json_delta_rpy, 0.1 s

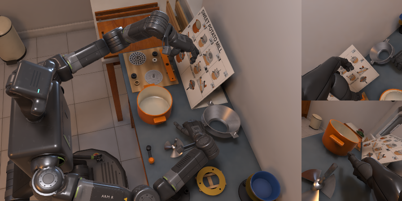R 581 -43 41, -2 20 -98, -2 98 20, 0, tips 64 95 80, 22 50 68, 5 50 70, -12 46 70, -29 48 71. L 582 160 315, 1 0 -100, -100 9 -1, 67, tips 15 -5 124, 24 -85 125, 6 -89 125, -10 -40 67, -21 -39 60. Base. Camera 306 -509 1182, 11 50 -86, 98 -20 1

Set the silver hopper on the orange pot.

{"right": {"position": {"x": -11.7, "y": 8.2, "z": 14.8}, "rotation": {"roll": 1.0, "pitch": -0.3, "yaw": -0.3}, "little": {"little_x": 0.2, "little_y": -0.1, "little_z": 1.1}}, "left": {"position": {"x": -8.7, "y": 12.3, "z": -3.5}, "rotation": {"roll": -0.1, "pitch": -0.4, "yaw": -1.9}, "grip": 0.47, "thumb": {"thumb_x": 0.0, "thumb_y": -5.3, "thumb_z": -0.1}, "index": {"index_x": 0.1, "index_y": 2.7, "index_z": 0.2}, "middle": {"middle_x": 0.0, "middle_y": 4.0, "middle_z": 0.0}}}
